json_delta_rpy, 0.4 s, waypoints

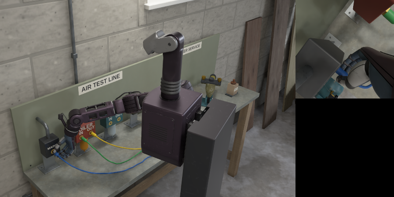R 594 13 138, 34 78 -53, -6 -55 -83, 16, tips 13 27 104, 17 55 105, 3 55 105, -10 54 102, -23 57 92. Base. Camera -324 861 1096, 41 -77 -48, -87 -48 3

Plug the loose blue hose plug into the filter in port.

{"arm": {"position": {"x": -1.4, "y": -0.5, "z": 1.1}, "grip": 0.34, "thumb": {"thumb_x": -0.7, "thumb_y": -8.3, "thumb_z": 0.5}, "index": {"index_x": 0.5, "index_y": 5.0, "index_z": 0.3}, "middle": {"middle_x": -0.2, "middle_y": 5.9, "middle_z": 1.0}, "ring": {"ring_x": 0.2, "ring_y": 7.1, "ring_z": 0.0}, "little": {"little_x": 0.7, "little_y": 6.5, "little_z": 0.0}}, "base": {"forward": -0.2, "left": 0.0, "turn_left": 0.0}}
